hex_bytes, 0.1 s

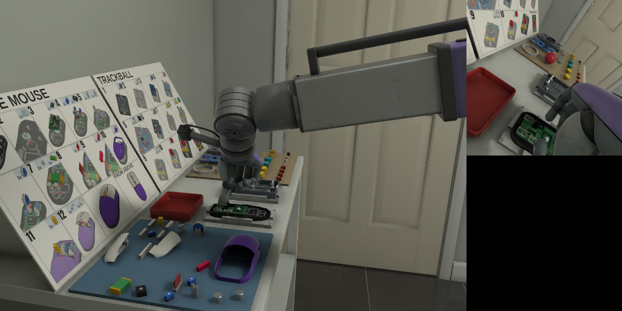R -9 325 788, -13 99 6, 22 -3 97, 12, tips 17 26 105, 18 69 105, 6 36 86, -8 31 78, -18 32 70. Base. Camera 371, 0 29 96, 100 -1 0

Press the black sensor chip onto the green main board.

84172A79E8117E5798EA17FE80A7F47FA7E87F3800800800800800800800800800800800800
